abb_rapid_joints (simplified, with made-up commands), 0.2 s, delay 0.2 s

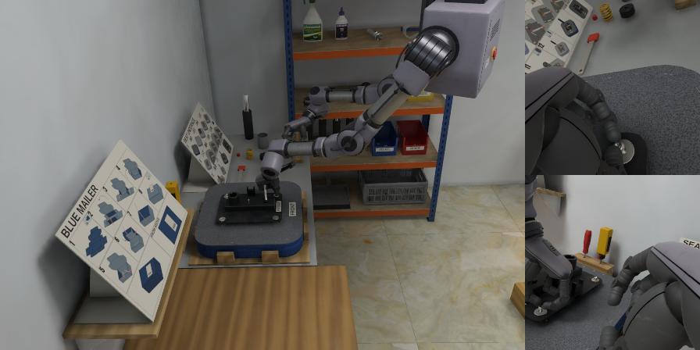R joints 34 -11 49 55 -62 -53, 594 41 222, -10 56 -82, 67 65 36, 11, tips 16 28 109, 22 64 110, 5 43 74, -11 40 66, -27 38 60. L joints 29 4 47 35 -55 -43, 574 225 106, -13 -13 -98, -86 51 5, 0, tips 16 -33 108, 21 -52 110, 5 -45 63, -12 -42 56, -28 -40 51. Torso joints 647. Base. Camera -282 1505 1143, 49 -69 -52, -84 -54 -7
T_ROB_R: MoveAbsJ [34.4,-10.9,48.7,54.6,-61.8,-53.1], v10, fine, tool0;
T_ROB_R: g_MoveTo 10.6;
T_ROB_R: Set_thumb [15.8,28.2,108.6];
T_ROB_R: Set_index [22.5,64.3,109.6];
T_ROB_R: Set_middle [5.0,43.4,74.2];
T_ROB_R: Set_ring [-11.3,40.3,65.9];
T_ROB_R: Set_little [-27.1,37.7,59.5];
T_ROB_L: MoveAbsJ [29.5,3.9,46.5,34.9,-54.8,-43.3], v10, fine, tool0;
T_ROB_L: g_MoveTo 0.4;
T_ROB_L: Set_thumb [15.8,-33.3,108.3];
T_ROB_L: Set_index [21.3,-52.4,110.4];
T_ROB_L: Set_middle [5.0,-45.0,62.7];
T_ROB_L: Set_ring [-11.7,-42.5,55.9];
T_ROB_L: Set_little [-27.7,-39.9,50.8];
Set_torso [646.9];
Set_base [0.0,0.0,0.0];

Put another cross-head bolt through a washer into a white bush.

T_ROB_R: g_MoveTo 10.7;
T_ROB_R: Set_thumb [15.7,28.3,108.7];
T_ROB_R: Set_index [22.5,64.0,109.6];
T_ROB_R: Set_ring [-11.4,40.2,65.8];
T_ROB_R: Set_little [-27.2,37.6,59.3];
T_ROB_L: MoveAbsJ [29.8,3.7,45.5,34.9,-54.1,-43.7], v20, fine, tool0;
T_ROB_L: g_MoveTo 1.7;
T_ROB_L: Set_thumb [15.8,-32.5,108.4];
T_ROB_L: Set_index [21.3,-53.6,110.6];
T_ROB_L: Set_middle [5.0,-45.1,62.7];
T_ROB_L: Set_ring [-11.6,-42.1,56.2];
T_ROB_L: Set_little [-27.4,-39.6,51.0];
Set_base [0.2,0.2,0.0];
